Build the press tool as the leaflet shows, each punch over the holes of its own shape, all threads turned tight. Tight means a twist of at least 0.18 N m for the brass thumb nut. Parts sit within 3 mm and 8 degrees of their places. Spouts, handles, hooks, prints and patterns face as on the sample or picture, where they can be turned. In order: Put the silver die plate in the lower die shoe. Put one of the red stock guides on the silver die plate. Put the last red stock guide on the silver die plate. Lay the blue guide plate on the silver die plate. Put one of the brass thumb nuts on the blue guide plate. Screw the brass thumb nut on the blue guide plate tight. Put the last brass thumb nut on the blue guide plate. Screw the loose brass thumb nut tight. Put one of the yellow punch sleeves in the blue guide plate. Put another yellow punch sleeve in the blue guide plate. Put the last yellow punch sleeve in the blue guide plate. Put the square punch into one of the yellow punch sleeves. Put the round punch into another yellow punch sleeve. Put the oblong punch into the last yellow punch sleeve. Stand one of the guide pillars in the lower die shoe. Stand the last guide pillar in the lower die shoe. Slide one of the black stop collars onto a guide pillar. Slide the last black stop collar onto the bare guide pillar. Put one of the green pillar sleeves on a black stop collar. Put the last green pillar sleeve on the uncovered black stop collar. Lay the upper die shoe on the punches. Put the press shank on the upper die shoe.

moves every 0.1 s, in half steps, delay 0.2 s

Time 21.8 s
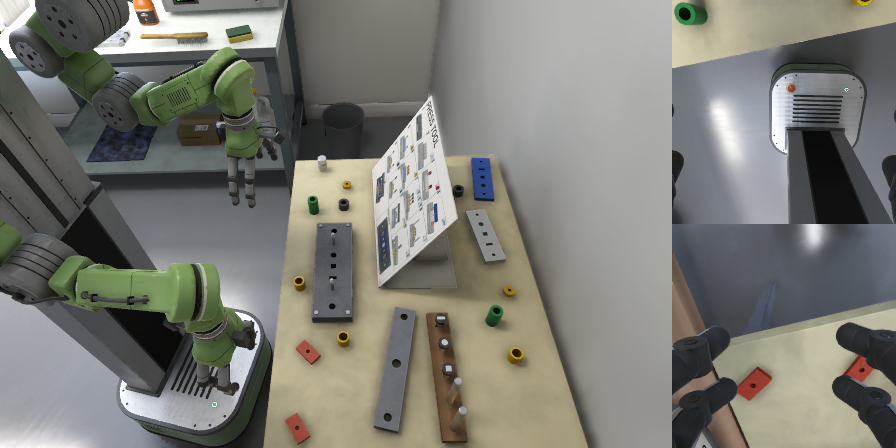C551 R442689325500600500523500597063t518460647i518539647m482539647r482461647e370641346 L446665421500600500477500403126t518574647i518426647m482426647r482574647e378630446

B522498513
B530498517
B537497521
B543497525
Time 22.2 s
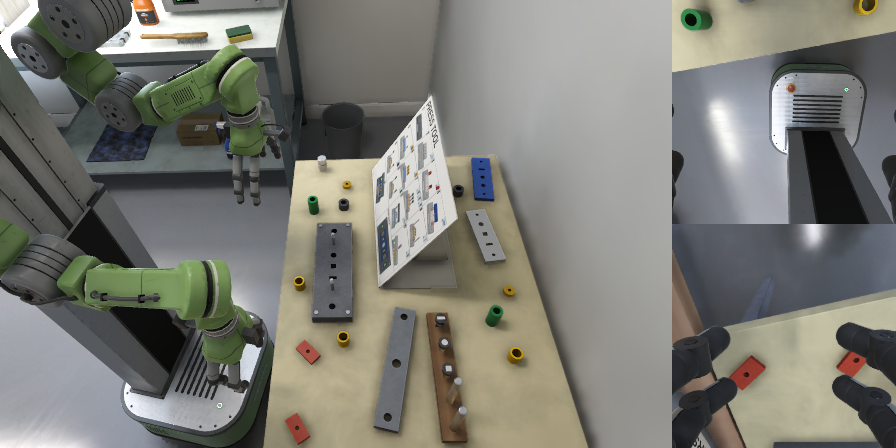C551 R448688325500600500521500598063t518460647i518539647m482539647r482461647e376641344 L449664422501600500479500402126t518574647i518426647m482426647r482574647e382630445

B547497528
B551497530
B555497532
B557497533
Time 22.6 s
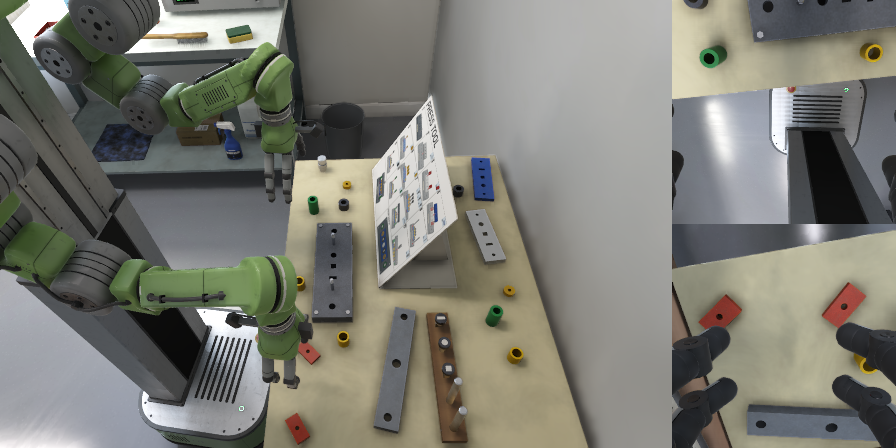C551 R472689327500600500513500599063t518460647i518539647m482539647r482461647e398641341 L466665424500600500486500401126t518574647i518426647m482426647r482574647e396630442

B558496534
B558496534
B558497534
B557497533
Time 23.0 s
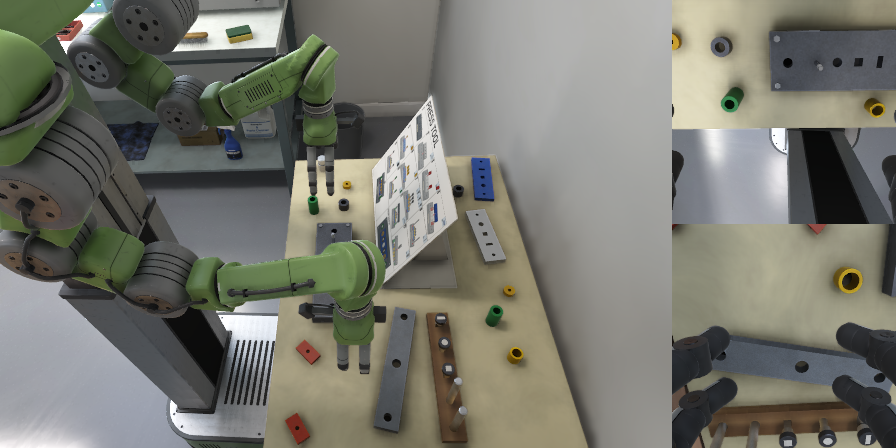C551 R503689333500600500503500600063t518460647i518539647m482539647r482461647e427641340 L487665429500600500496500400126t518574647i518426647m482426647r482574647e416630440

B553497532
B549497529
B544497526
B539497523
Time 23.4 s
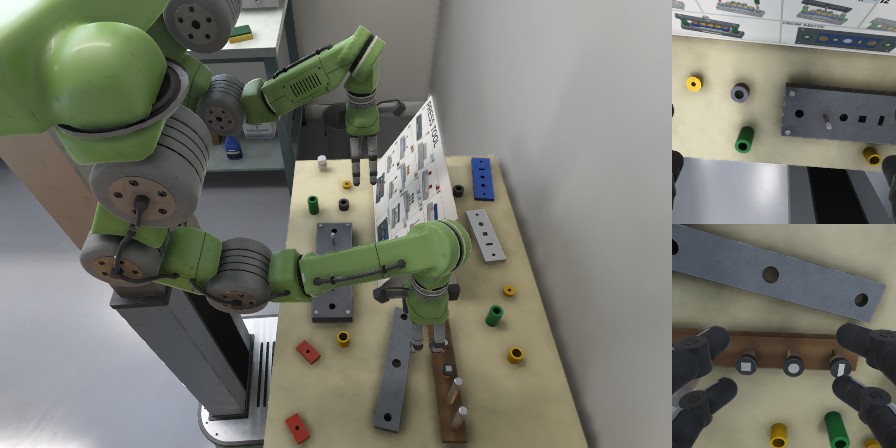C551 R536689344500600500492500600063t518460647i518539647m482539647r482461647e463641342 L510665437500600500508500400126t518574647i518426647m482426647r482574647e439630440

L494498500 B533497520
B526498515
B518499511
B511499506
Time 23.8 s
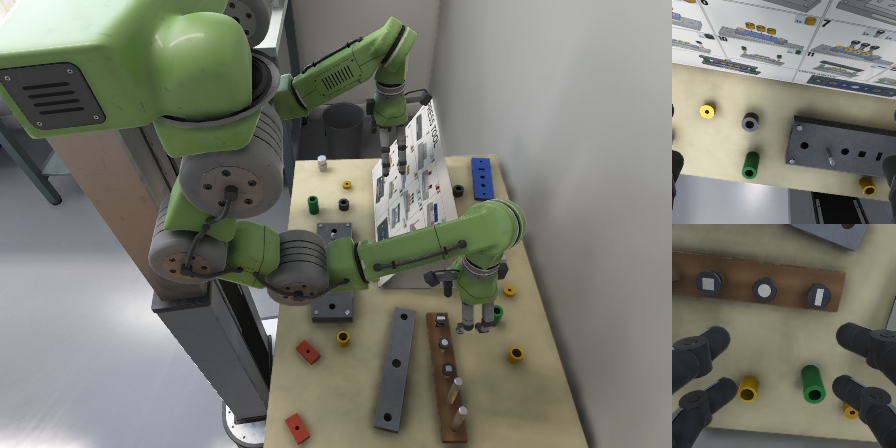C551 R555689351500600500485500599063t518460647i518539647m482539647r482461647e481641344 L522665443500600500514500401126t518574647i518426647m482426647r482574647e451630441

hold
hold
hold
hold
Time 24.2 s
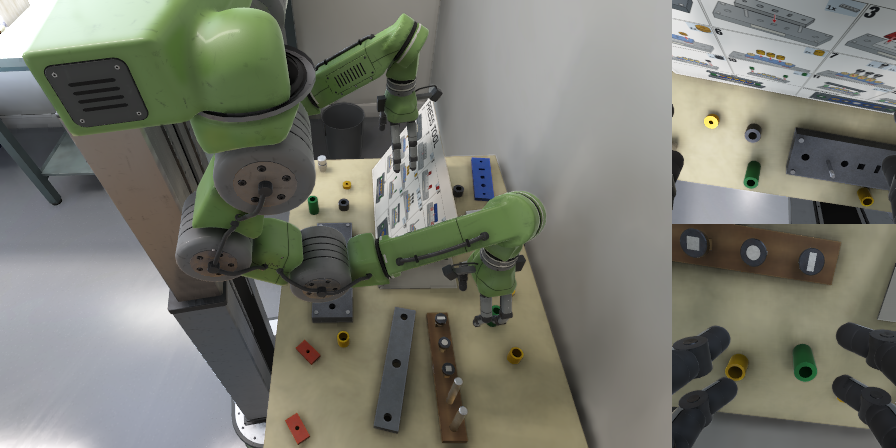C551 R560689354500600500484500599063t518460647i518539647m482539647r482461647e484641345 L526665444500600500516500401126t518574647i518426647m482426647r482574647e453630441

hold
hold
hold
hold
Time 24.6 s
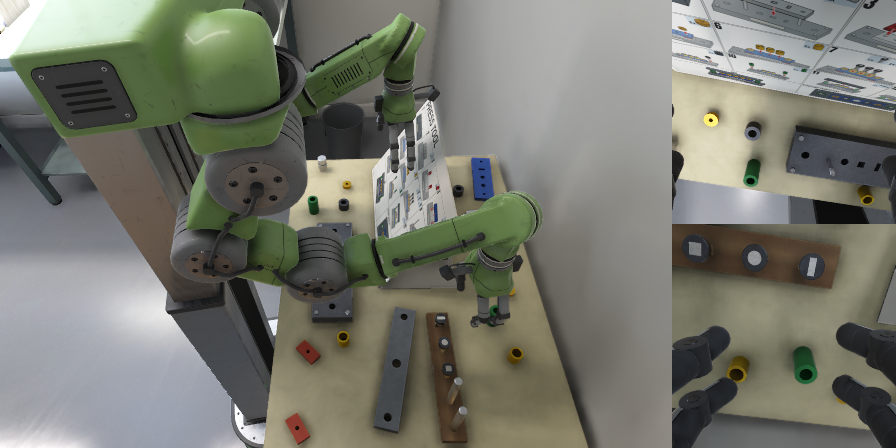C551 R559688353500600500484500599063t518460647i518539647m482539647r482461647e484641345 L525665444500600500516500401126t518574647i518426647m482426647r482574647e453630441

hold
R503502511500492500500
R510508528500482500500
R524516551500466500500
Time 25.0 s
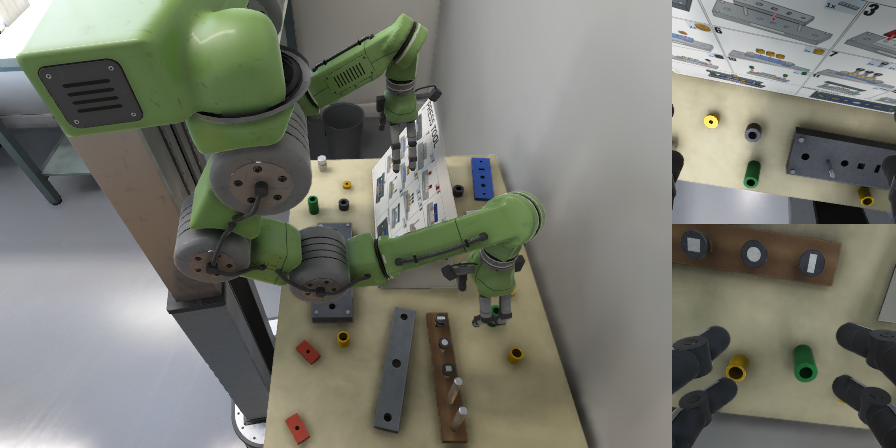C551 R559689353500600500484500599063t518460647i518539647m482539647r482461647e484641345 L525665444500600500516500401126t518574647i518426647m482426647r482574647e453630441

R534524573500452500500
R540530594501442498500
R540534607501434498500
R538536613503430499500
